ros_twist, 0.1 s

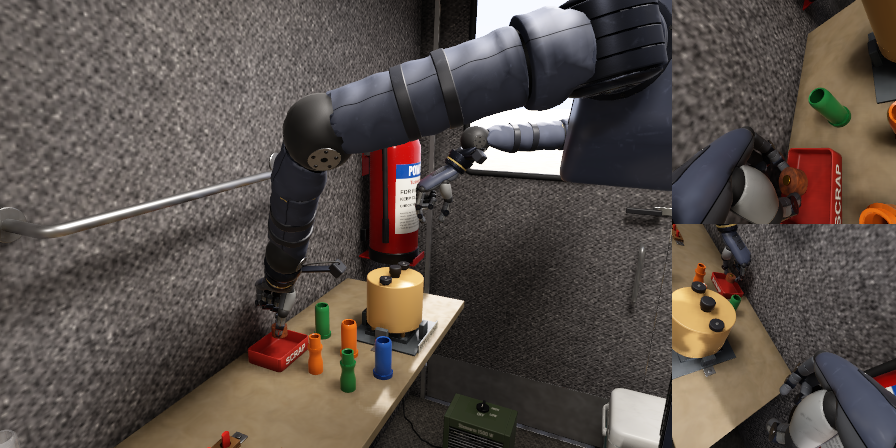R 484 -260 978, 1 0 -100, 80 60 0, 19, tips 15 23 124, 15 70 125, 6 43 74, -9 40 66, -21 39 60. L 614 191 830, 13 12 -98, -70 71 -1, 16, tips 15 -25 124, 16 -67 125, 6 -45 63, -10 -43 56, -22 -42 51. Base. Camera -20 852 1305, 57 -78 -27, -81 -58 -2

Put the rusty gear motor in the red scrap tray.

right_twist: {linear: {x: 0.000, y: 0.000, z: 0.000}, angular: {x: 0.00, y: 0.00, z: 0.00}}
right_gripper: {position: 0.019}
right_thumb: {thumb_x: 0.000, thumb_y: 0.000, thumb_z: 0.000}
right_index: {index_x: 0.000, index_y: 0.000, index_z: 0.000}
right_middle: {middle_x: 0.000, middle_y: 0.000, middle_z: 0.000}
right_ring: {ring_x: 0.000, ring_y: 0.000, ring_z: 0.000}
right_little: {little_x: 0.000, little_y: 0.000, little_z: 0.000}
left_twist: {linear: {x: 0.003, y: 0.002, z: -0.015}, angular: {x: 0.00, y: 0.00, z: 0.00}}
left_gripper: {position: 0.001}
left_thumb: {thumb_x: 0.014, thumb_y: 0.000, thumb_z: 0.001}
left_index: {index_x: 0.000, index_y: 0.000, index_z: 0.000}
left_middle: {middle_x: 0.000, middle_y: 0.000, middle_z: 0.000}
left_ring: {ring_x: 0.000, ring_y: 0.000, ring_z: 0.000}
left_little: {little_x: 0.000, little_y: 0.000, little_z: 0.000}
cmd_vel: {linear: {x: 0.000, y: 0.000}, angular: {z: 0.00}}
